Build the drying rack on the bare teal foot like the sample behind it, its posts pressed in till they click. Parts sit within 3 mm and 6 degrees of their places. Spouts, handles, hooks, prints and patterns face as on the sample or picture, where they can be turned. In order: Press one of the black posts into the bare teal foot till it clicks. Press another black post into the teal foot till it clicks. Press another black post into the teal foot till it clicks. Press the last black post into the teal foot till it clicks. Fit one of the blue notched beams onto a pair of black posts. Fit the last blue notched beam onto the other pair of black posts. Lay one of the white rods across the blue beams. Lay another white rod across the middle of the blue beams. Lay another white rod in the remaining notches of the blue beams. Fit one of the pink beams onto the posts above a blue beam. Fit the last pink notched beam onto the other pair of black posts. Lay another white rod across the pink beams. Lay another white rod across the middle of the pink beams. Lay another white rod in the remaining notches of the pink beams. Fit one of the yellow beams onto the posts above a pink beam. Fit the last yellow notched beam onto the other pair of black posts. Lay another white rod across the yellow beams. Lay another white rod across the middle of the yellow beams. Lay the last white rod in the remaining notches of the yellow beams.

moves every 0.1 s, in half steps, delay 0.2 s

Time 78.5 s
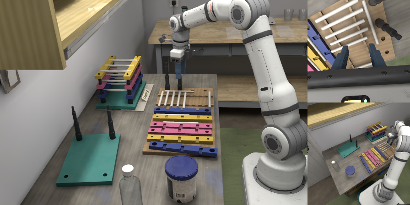C529 R524648575499600499544501590043e570563499

R514512532
R505506513
hold
hold
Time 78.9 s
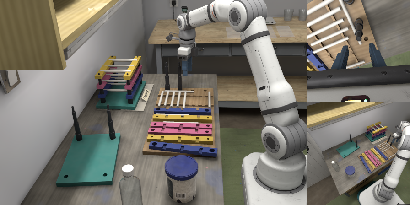C529 R529650584500600499544501590043e570565504

hold
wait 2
R498502499
hold
hold
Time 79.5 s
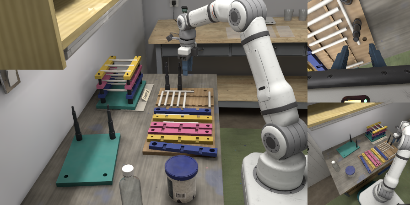C529 R529650584500600500544500590043e570565504

hold
R494506504
R483510508
R469516515
R461518518
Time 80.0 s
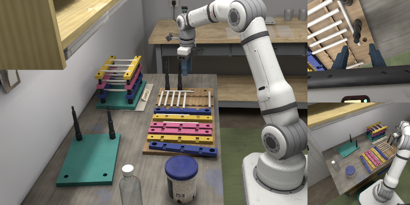C529 R528650585500600500544500590043e569566505

R464518517
R475512511
R489506506
hold
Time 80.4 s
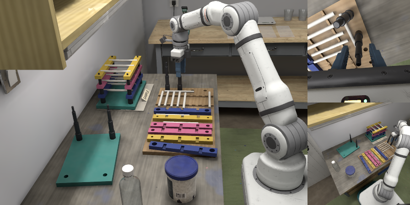C529 R521653588500600499544500590043e565570510

hold
R500504500501500498460
R500502500501500498460
R500502500500500500460
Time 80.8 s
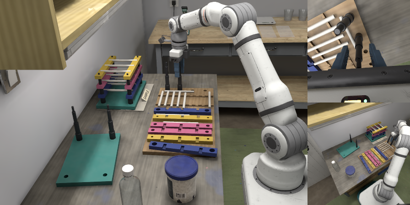C529 R520653589500600500544500590043e565571510

R503502499500500500463
hold
hold
hold
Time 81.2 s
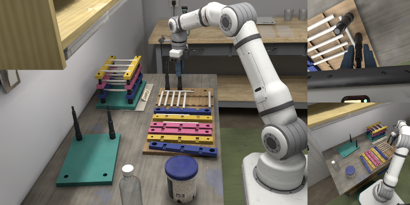C529 R521654589501600500544500590012e565571510

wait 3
R500492500
R498478499
R496460494
R492452483
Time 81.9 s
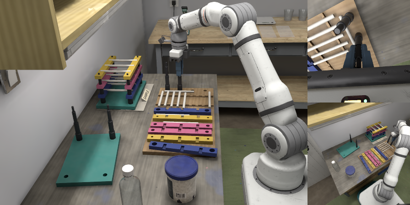C529 R521652589501600500544500590011e565570509

R480452456
R467462431
R459472410
R456482402
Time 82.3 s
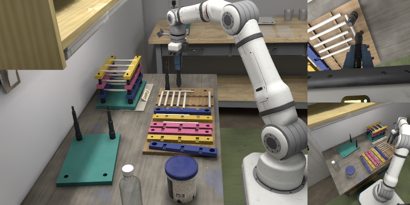C529 R518643583501600500544500590011e565566503

R453490398
R451494398
R451496398
R451498398
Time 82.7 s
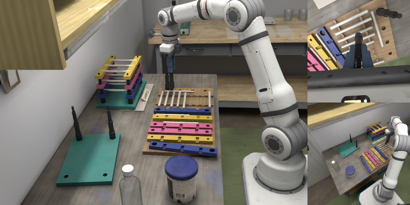C529 R508639562501600500544499590011e566560490

R454500397
R453502398
R451502398
R451504398
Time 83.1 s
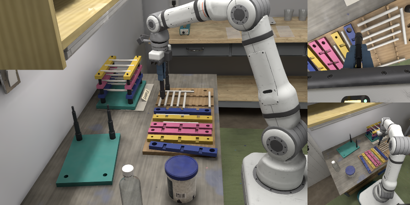C529 R498638541501600500544499590011e566557480

R452504396
R454504397
R453506398
R453508398
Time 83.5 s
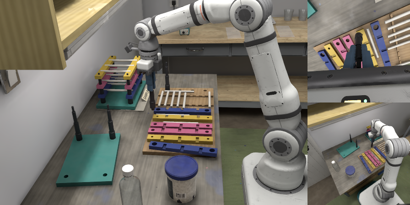C529 R488638519501600501544499590011e565555472

R451508398
R451508398
R451510398
R451510398
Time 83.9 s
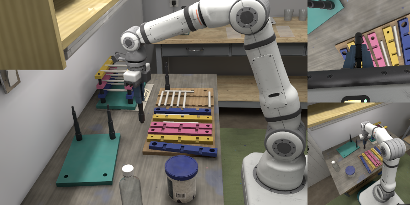C529 R478639498501600501544499590011e561556467

R451510398
R453510398
R453514398
R452512400
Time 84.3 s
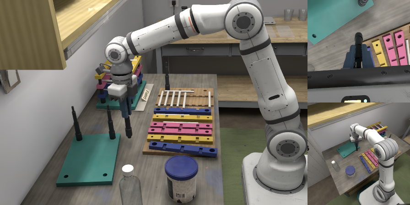C529 R467641477501600501544499590011e555558461

R457514409
R466512424
R475510447
R484508467
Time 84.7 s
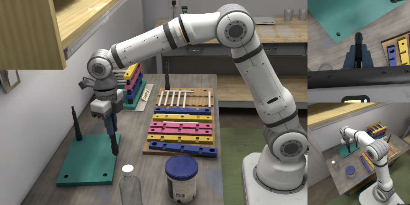C529 R458644457501600501544499590011e547561455

hold
hold
hold
R500502500
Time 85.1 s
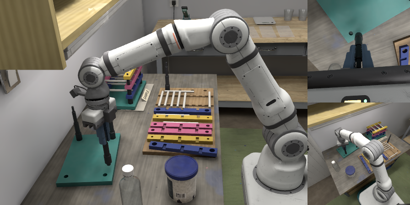C529 R455645451501600500544499590011e545562454

R499502497
R495504491
R492508483
R487514475
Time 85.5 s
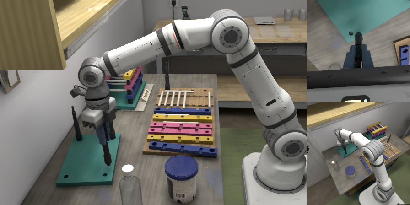C529 R455645450501600500544499590011e545563453

R487518470
R490522478
R495526491
R500524500
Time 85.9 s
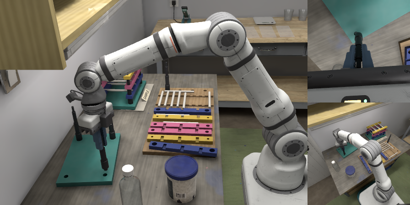C529 R453647445501600500544499590011e542564451

R500518500
R500510500
hold
hold
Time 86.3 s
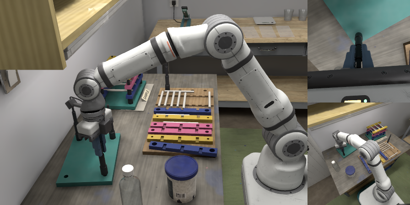C529 R452651445501600500544499590011e541565451

hold
R502510501
R502516501
R500520500
R498524499500500500500
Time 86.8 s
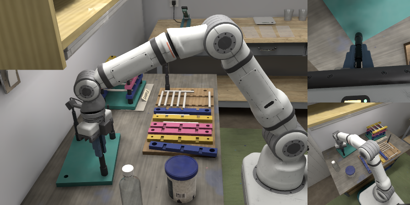C529 R452652445501600500544499590011e541565451

R500528500
R500534500
hold
hold
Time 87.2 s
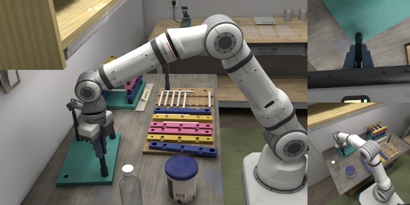C529 R452653445501600500544500590011e541565451

R500526500
R500516500
R500508500
R500500500
R500498500
hold
